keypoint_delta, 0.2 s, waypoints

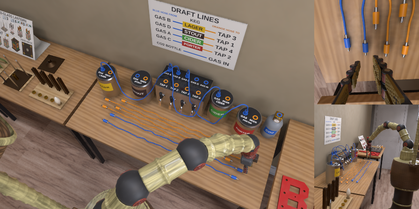R 404 1380 443, 17 98 -9, 45 1 89, 32. Base. Camera 2242, -5 85 53, 100 6 0

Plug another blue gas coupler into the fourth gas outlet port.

R499512499501501500501500500 B500500500
